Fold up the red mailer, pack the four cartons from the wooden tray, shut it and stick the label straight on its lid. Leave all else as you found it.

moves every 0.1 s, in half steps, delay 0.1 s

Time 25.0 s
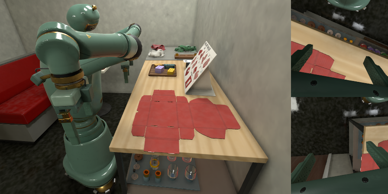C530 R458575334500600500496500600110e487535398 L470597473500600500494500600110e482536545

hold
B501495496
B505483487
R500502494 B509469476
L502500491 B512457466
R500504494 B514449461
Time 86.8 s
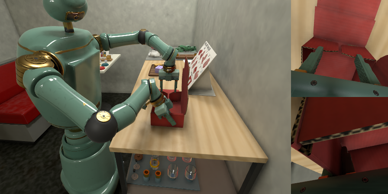C530 R533623395554584492516500599010e469576337 L533610453501600500599499484069e498543516

R501508498499500502497
R503508500499500502497
hold
R502508501499500502497
hold
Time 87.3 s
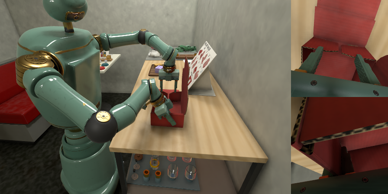C530 R533623395554584492516500599009e469576337 L533610453501600500599499484069e498543516

hold
R502504501499500502497
R502500501499500502497
R502500501499500502497
hold
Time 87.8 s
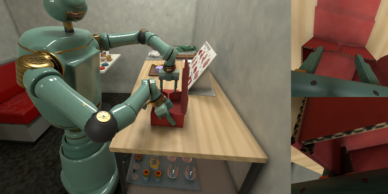C530 R533623395554584492516500599009e469576337 L533610453501600500599499484069e498543516

R502500501
hold
hold
R502506501498500499500
R502512501498500496500
R503516500497500495500
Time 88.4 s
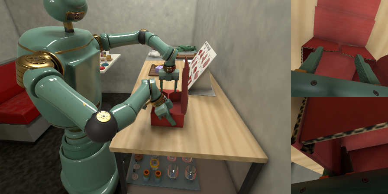C530 R533623395554584492516500599009e469576337 L533610453501600500599499484069e498543516

R503522500498500493505
R503524500497500492500
R503526500497500492500
R503526500497500492500
hold
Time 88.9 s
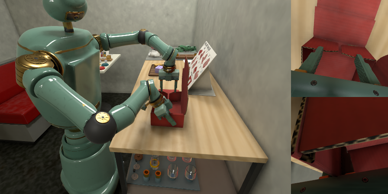C530 R534624395557582491516500599009e468577337 L533610453501600500599499484069e498543516

hold
hold
hold
hold
R502522501
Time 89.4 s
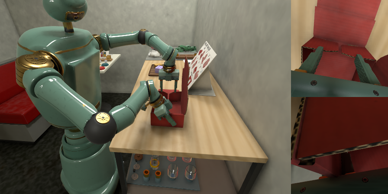C530 R534624395557582491516500599009e468578337 L533610453501600500599499484069e498543516

hold
R502522501497498492500
R503522500496498489500
R504524501496498483500
R504524501496498480500e491516498
R504524501496498480500
hold
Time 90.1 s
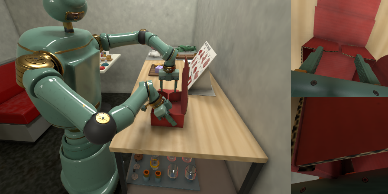C530 R534624395560580490516500599010e468578336 L533610453501600500599499484069e498543516

R502526501496500483500
hold
hold
R502528501
hold
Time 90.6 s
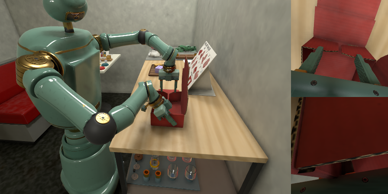C530 R534623395561579490516500599009e468578336 L533610453501600500599499484069e498543516

R502530501496500483500
R502532501
hold
hold
hold
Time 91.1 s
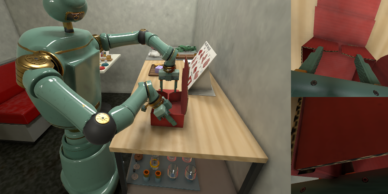C530 R534623395561579490516500599009e468578336 L533610453501600500599499484069e498543516

R502526501
R502520501 L499516504500500503482
R502518501 L504500511
L511480523500496500470
R500520500496500486500 L519466546500474500500
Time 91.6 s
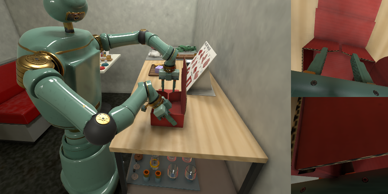C530 R534623395562578491516500599010e468578336 L533610454500600500599500484037e498543516

L516464567500448500492
L510480573500434500500
L507496568500430500492
L507510565502426501500e481482537
L506514563502424501492
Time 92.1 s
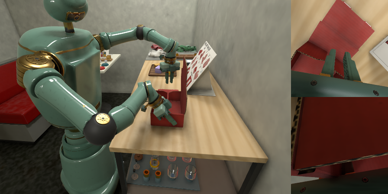C530 R534623395562578491515499599009e468578336 L536604471500600500594500535018e493537528

L503514564500424500500
L503516564500426500490
L504520562500426500500
L505524558502428501500
L506536553502440501500
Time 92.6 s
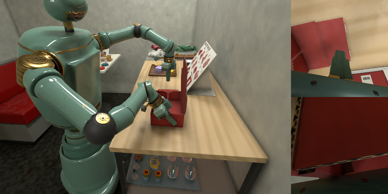C530 R534623395562578491515499599009e468578336 L537609490500600499543501590000e487536539

L506550548501454498500
L505552539501468498500
L503544527500478500500
L502526513500488500500
hold
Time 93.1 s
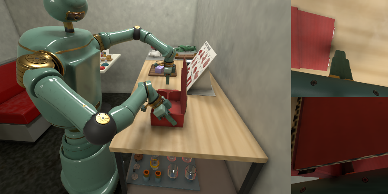C530 R534623395562578491515499599009e468578336 L538620498500600500516500599000e485540542

hold
hold
L505524491
L510548482500498500500
L507544483
L502524489
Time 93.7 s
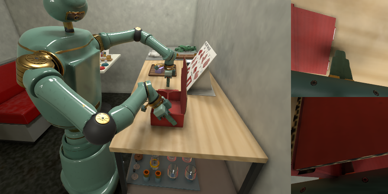C530 R534623395562578491515499599009e468578336 L539627496500600500515500599000e488544539

L498510485
L496504480e508494488
L496494480
L499480489
L498466487
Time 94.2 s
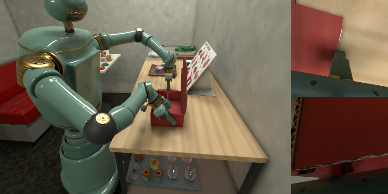C530 R534623395562578491515500599009e468578336 L539627494500600501514499599000e489543537

L498460485
L497462482
L497466479
L496470475
L495474472
